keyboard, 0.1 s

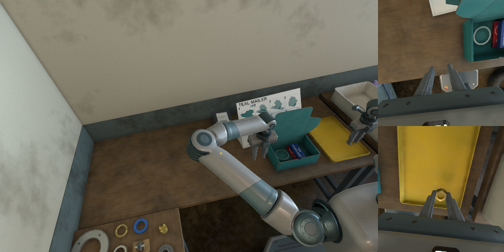R 843 1031 794, 0 100 0, 99 0 17, 30. L 267 939 667, 0 100 0, 99 0 16, 39. Base. Camera 1101, -8 71 70, 99 11 0

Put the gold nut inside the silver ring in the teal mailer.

R> a11 r16 w2 x7
